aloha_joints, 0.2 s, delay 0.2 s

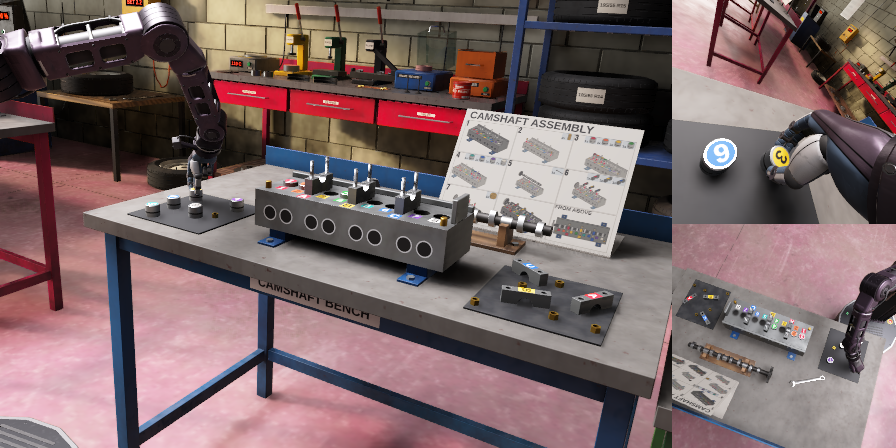R joints -60 132 9 88 18 24 80, 495 -307 34, -4 4 -100, 71 70 0, 25, tips 13 19 104, 20 56 105, 5 57 105, -8 36 47, -18 35 43. Torso joints 642. Base. Camera -775 -1160 445, 89 34 -31, 37 -93 5
[-1.049, 2.305, 0.151, 1.543, 0.310, 0.427, 1.394, 0.30, 0.013, 0.019, 0.104, 0.020, 0.056, 0.105, 0.005, 0.057, 0.105, -0.008, 0.036, 0.047, -0.018, 0.035, 0.043, 0.642, 0.000, 0.000, 0.000]

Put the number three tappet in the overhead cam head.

[-1.071, 2.301, 0.165, 1.536, 0.315, 0.420, 1.386, 0.12, 0.015, 0.045, 0.096, 0.018, 0.045, 0.101, 0.004, 0.045, 0.100, -0.008, 0.036, 0.047, -0.018, 0.035, 0.043, 0.642, 0.000, 0.000, 0.000]
